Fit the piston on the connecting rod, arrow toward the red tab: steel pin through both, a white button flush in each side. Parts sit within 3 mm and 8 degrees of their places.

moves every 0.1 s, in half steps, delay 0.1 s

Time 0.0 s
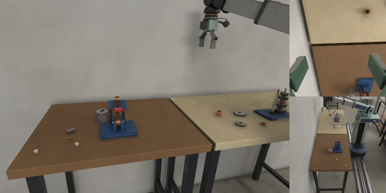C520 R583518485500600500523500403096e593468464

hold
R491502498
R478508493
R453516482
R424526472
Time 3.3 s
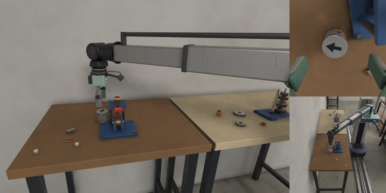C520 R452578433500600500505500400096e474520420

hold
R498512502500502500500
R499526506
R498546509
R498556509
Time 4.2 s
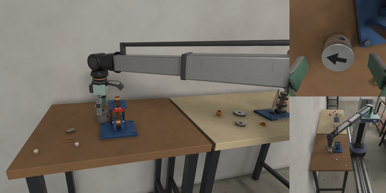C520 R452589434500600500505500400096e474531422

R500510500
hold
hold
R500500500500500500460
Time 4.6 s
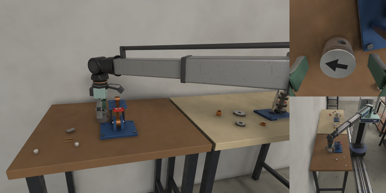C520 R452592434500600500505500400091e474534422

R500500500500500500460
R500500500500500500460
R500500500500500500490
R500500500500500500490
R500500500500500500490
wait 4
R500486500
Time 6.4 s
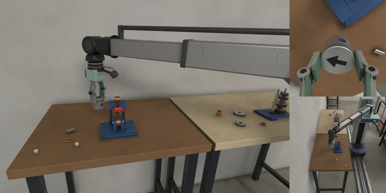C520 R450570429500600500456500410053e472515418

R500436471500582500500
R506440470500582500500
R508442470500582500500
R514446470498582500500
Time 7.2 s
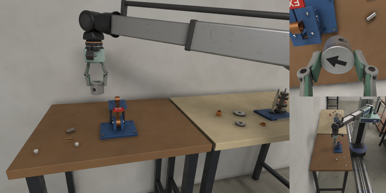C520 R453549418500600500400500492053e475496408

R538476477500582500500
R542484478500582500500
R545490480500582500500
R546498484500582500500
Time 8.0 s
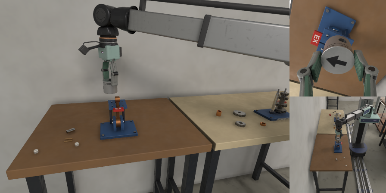C520 R469547412500600500440500580053e490492401

R524522497500522500500
R512516497
hold
R500500500
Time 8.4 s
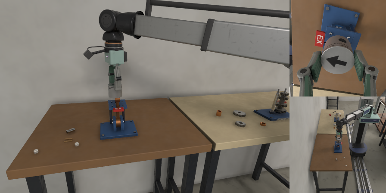C520 R472550411500600500452500588053e495496400

hold
hold
R502500502500496500500
R505502503500492500500
R507504503500490500500
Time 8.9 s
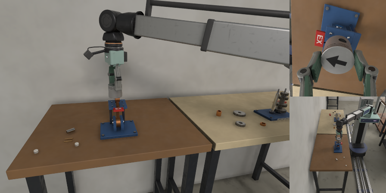C520 R473550411500600500451500587053e495496400

R507504503500490500500
R507506503500492500500
R505506503500494500500
R502512502500496500500
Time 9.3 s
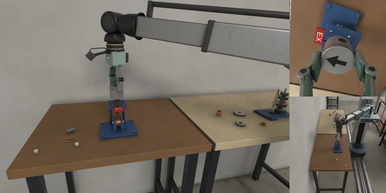C520 R474551412500600500446500584053e496497400

R500518500
R500522500
R500522500
R500520500
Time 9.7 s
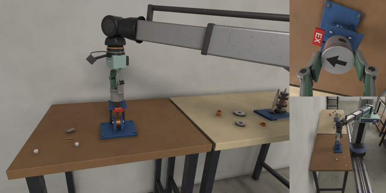C520 R474555412500600500445500583053e496500401

R500520500
R500516500
R500512500
R500508500
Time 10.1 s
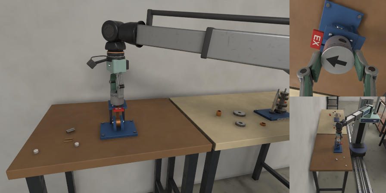C520 R474558412500600500445500584053e496503401

R500506500
R500504500
hold
hold
R500502498500500500518
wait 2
R500502500
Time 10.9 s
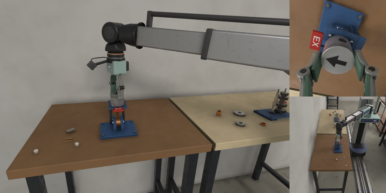C520 R474559412500600500445500584053e496504401

hold
hold
hold
hold
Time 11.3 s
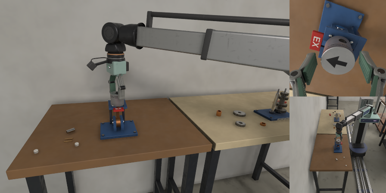C520 R474560412500600500445500584071e496504401

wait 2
R500486498
R493474495
R469466482500496500500
R442472470500492500500
R417502457500488498500
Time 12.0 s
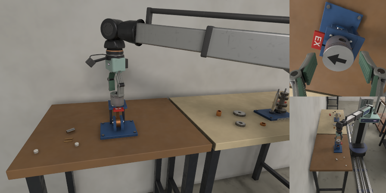C520 R472556411500600500445500583071e495501400

R403534452500486498460
R397560453500486500500
R395570462500488502500
R395576472498488502500
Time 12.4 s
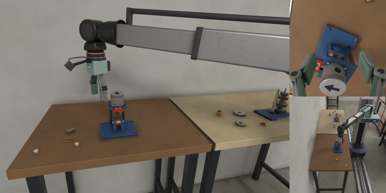C520 R456560403501600500438500578070e479504393

R396578484498488500500
R397578496500488500500
R401576508500488500500
R413572515500490502500
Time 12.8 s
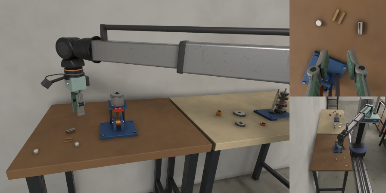C520 R437574399501600500432500573031e460517391

R430564518500492502500
R456550514
R477536509
R491518504
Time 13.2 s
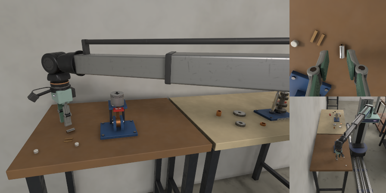C520 R423586402500600500428500570031e447528393

hold
R500502500
hold
hold
R500506502500502500500
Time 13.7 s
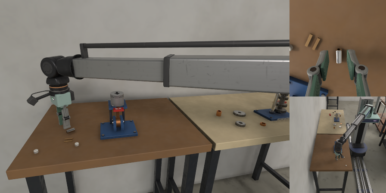C520 R422588402500600500428500570031e446530394

R501514504
R501526504500504500500
R501532504
R500532502
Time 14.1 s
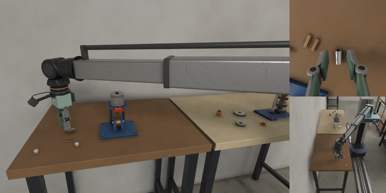C520 R422591403500600500429500571031e446532394

R500526502
R500518500
R500512500
hold
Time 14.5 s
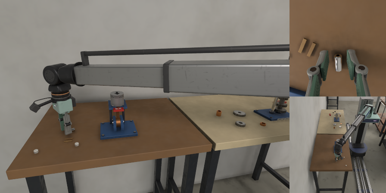C520 R422596403500600500430500571031e446537395

hold
R500500500500500500469
hold
hold
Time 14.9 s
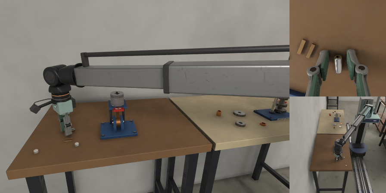C520 R422597403500600500430500571031e446537395

hold
hold
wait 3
R500486500
R504468501500502500500
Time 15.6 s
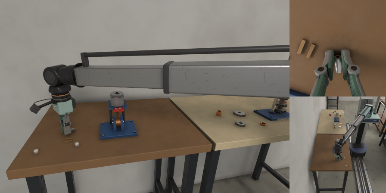C520 R422597403500600500430500571013e446537395

R519436502500512500500
R538412504500524500500
R565398506498536500500
R584398510498546500500
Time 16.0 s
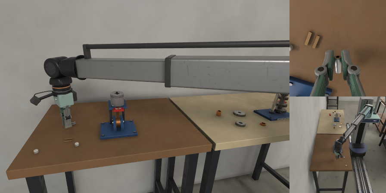C520 R425587403500600500435500576013e449529395

R599404513500552498500
R605414514500552498500
R601434512500546498500
R589450513500538500500
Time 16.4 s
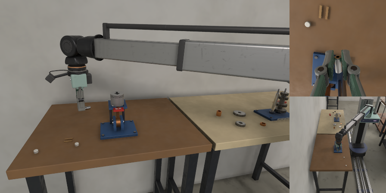C520 R442569405500600500461500592013e465513396

R566472512500524500500
R545486509
R522496505
R509498502
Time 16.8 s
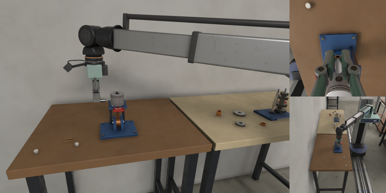C520 R456562407499600500478500598013e480507398

hold
R500500500
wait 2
R504500501
R509500502
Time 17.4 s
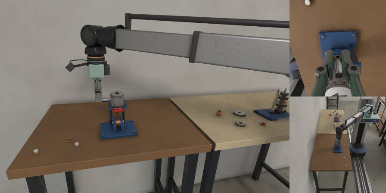C520 R457562408500600500478500597013e480507398

R513500503
R513500503
R513500503
R513500503
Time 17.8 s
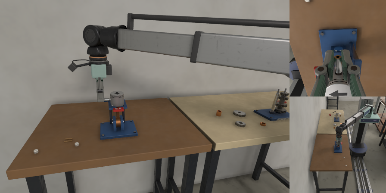C520 R459562408500600500478500597013e482507398

R513500503
R513500503
R513500503
R513500501
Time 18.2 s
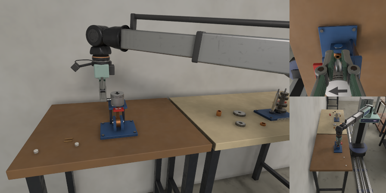C520 R461562409500600500478500597013e484507399

R513500501
R513500501
R513500503
R511500504
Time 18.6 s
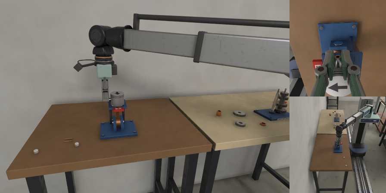C520 R464562409500600500478500597013e487507399

hold
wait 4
R500500500500500500518
hold
hold
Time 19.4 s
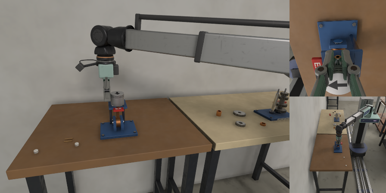C520 R465562410500600500478500597013e487507399

hold
hold
hold
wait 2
R487500495
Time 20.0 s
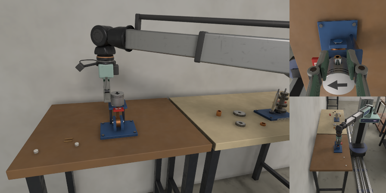C520 R465562410500600500478500597031e487507399

R469500488
R441504474498500511500
R415512459495500526500
R400522444491500541500
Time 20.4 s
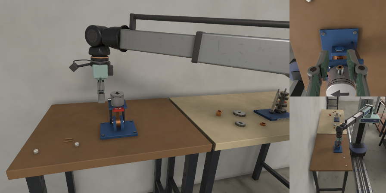C520 R457563407496600499477500597031e483507398

R393530434487500554500
R391536426487500560500
R395540423485500561500
R397542422485500561500
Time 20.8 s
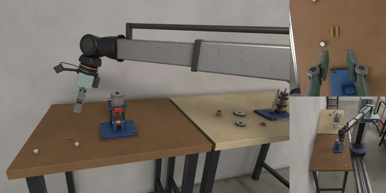C520 R438568394465593492477500597031e481514391

R401546422485500563500
R405548423486500565500
R412552427486500565500
R427552440486500556500
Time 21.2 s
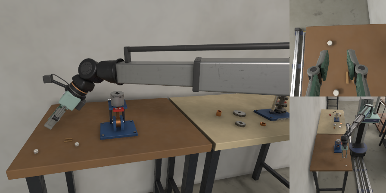C520 R418578378429568483477500597031e482537380

R445550455490500547500
R466544475494500530500
R483534487497500515500
R493520495
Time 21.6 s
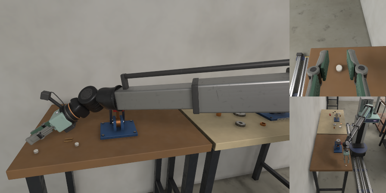C520 R410585372416551480477500597031e481551377

hold
hold
hold
R500508502
R500516502
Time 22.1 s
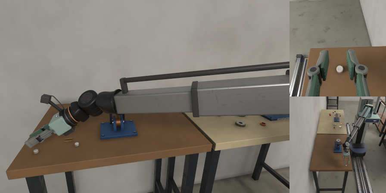C520 R410587372416550480477500597031e481554376

R501526504
R501530504
R500530502
R500526502
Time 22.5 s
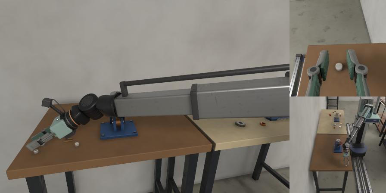C520 R410591373416550480477500597031e481558377

R500520500
R502514500
hold
hold
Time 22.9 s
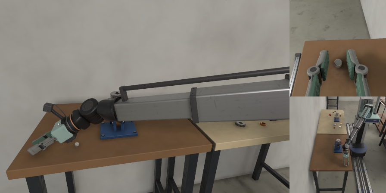C520 R410595373416550480477500597031e481561377

hold
R500500500500500500479
hold
hold
hold
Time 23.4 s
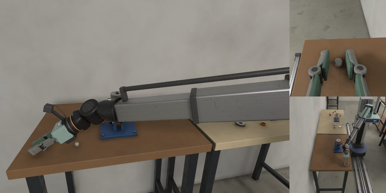C520 R410595373416550480477500597020e481561377

R500500500500500500496
hold
R500500500500500500496
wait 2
R500486502
R505470505502502498500
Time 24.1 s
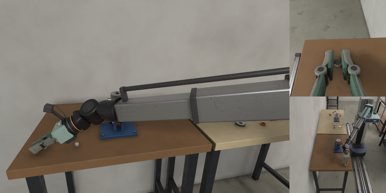C520 R410595373416550480477500597013e481561377

R517450513505502485500
R529440522512504469500
R543440536518506451500
R553446546523508438500
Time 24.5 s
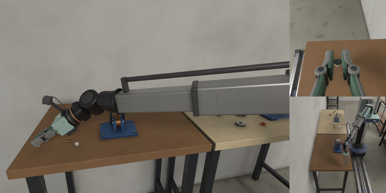C520 R413588375420557482477499597013e481551377

R564450556527510428500
R571452562528512424500
R578454565528512424500
R582456566528512424500
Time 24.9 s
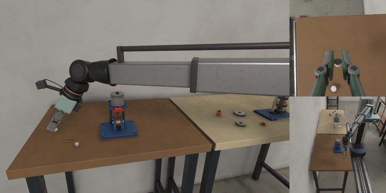C520 R424578384450586497481493598013e476528378

R584458565528510424500
R584458563528510422500
R581462560528510422500
R578466555528510424500
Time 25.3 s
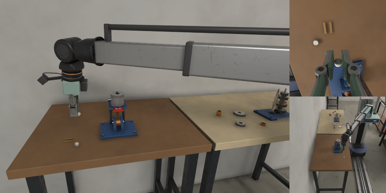C520 R441569397501598518482483597013e463513380

R572472548524508431500
R564478539520508442500
R551488528512504462500
R537496518
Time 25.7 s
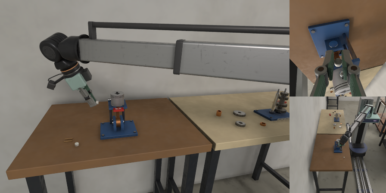C520 R452565405537588530479477595013e455515381

R523500509503500493500
hold
hold
hold
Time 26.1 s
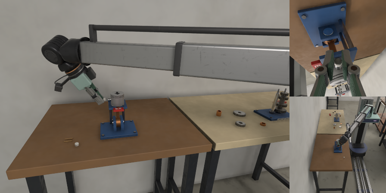C520 R457564408544584532478475594013e456516382

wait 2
R504502501
R509500502
R511500504
R511500504
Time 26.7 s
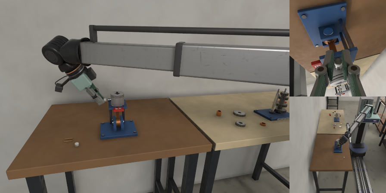C520 R458564408544584532478475594013e457516382

R511500502
R513500501
R513500501
R513500503
